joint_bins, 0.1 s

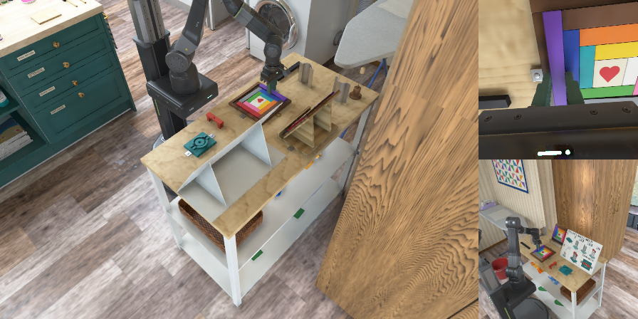R joints -32 33 94 0 52 33, 475 184 875, 0 0 -100, -2 -100 0, 21. Torso joints 393. Base. Camera 1271 -834 1949, -45 44 -78, 73 68 -4

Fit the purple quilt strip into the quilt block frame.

128 128 129 126 126 129 87 128 128 128 128
